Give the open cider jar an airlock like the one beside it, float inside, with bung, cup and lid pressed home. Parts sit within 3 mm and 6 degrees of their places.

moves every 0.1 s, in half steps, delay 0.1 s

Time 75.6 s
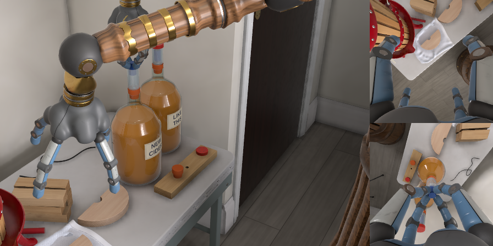C531 R461663610500600500436500577017t500484679i519501678m500521678r482500678e566592614 L440664482482597516549495587195t500610679i610500679m500390679r390500679e550571502

Rt500508496m500486493r512500494
hold
hold
Rt500504498i494500497m500493497r506500497
Rt500500499i500500501m500499500r501500500
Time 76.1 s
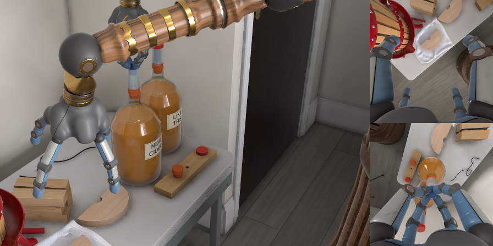C531 R461663610500600500436500577017t500484679i519501678m500521678r482500678e566592614 L440664482482597516549495587195t500610679i610500679m500390679r390500679e550571502

Rt500499500i501500500m500501500r499500500
Rt500499500i501500500m500502500r499500500
Rt500498500i502500499m500502499r498500499
Rt500497499i503500499m500502499r497500499
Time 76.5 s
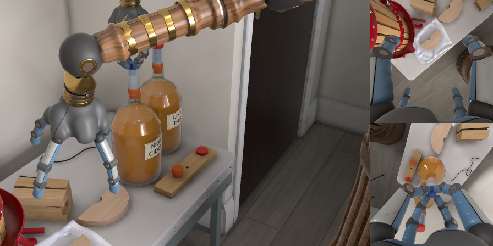C531 R461663610500600500436500577022t500482679i521501679m500523679r480500679e566592614 L441664482482597516549495587195t500610679i610500679m500390679r390500679e550571502

Rt500492500i507500500m500506500r493500500
Ri505500500m500505500
Rm500502501r496500501
Rt500498500i501499500m500499500
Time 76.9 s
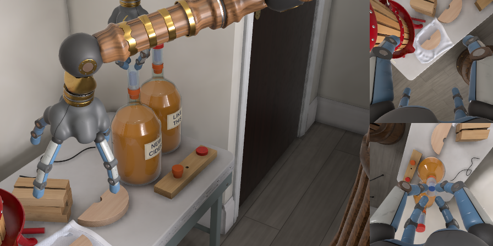C531 R461663610500600500436500577034t500475679i526501678m500528678r474500679e566592614 L441664482482597516549495587195t500610679i610500679m500390679r390500679e550571502

hold
Rm500499500
hold
hold
